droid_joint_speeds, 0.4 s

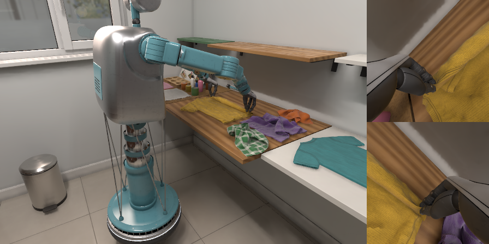R joints 81 24 -103 62 50 -42 62, 653 -178 816, 0 0 -100, 100 0 0, 0, tips 15 39 125, 22 49 125, 4 50 125. L joints 78 26 -98 67 46 -44 60, 641 172 818, 0 0 -100, -100 5 0, 0, tips 15 -40 125, 22 -52 126, 6 -51 126. Torso joints 313. Base. Camera -313 -1118 1328, 44 80 -41, 87 -49 -2

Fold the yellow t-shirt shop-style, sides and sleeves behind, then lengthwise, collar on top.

[0.16, 0.17, 0.05, 0.37, 0.12, -0.27, -0.02, 1.00, 0.000, 0.000, 0.000, 0.000, 0.000, 0.000, 0.000, 0.000, 0.000, 0.18, 0.13, -0.02, 0.32, 0.17, -0.24, -0.01, 1.00, 0.000, 0.000, 0.000, 0.000, 0.000, 0.000, 0.000, 0.000, 0.000, -0.001, 0.000, 0.000, 0.000]
